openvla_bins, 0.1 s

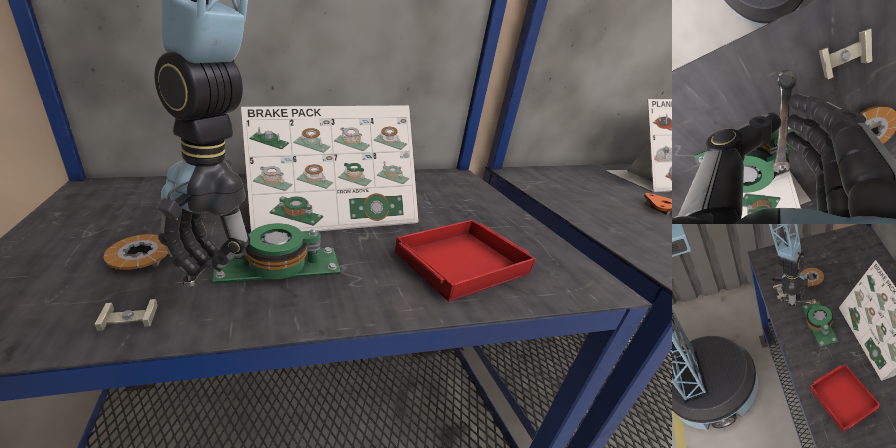R -213 55 617, -13 85 51, -96 -24 16, 7, tips 0 -16 175, 30 15 178, 0 14 179, -30 14 179. Base. Camera 447, 4 -87 -49

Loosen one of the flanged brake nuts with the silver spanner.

126 128 127 128 130 129 0 128 128 128 128 128 128 128 128 128 128 128 128 128 128 128
